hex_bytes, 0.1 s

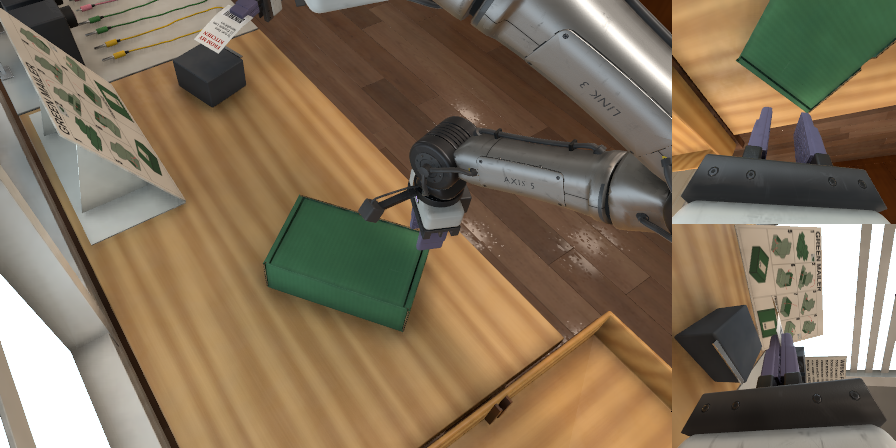R -195 686 1077, -62 15 -77, -9 -99 -11, 0. L 153 681 494, 0 100 0, -16 0 99, 30. Base. Camera 858, 2 80 60, 100 -2 0

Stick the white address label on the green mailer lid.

92181588C80083A7FCFFF800800800800800800AE4800800800
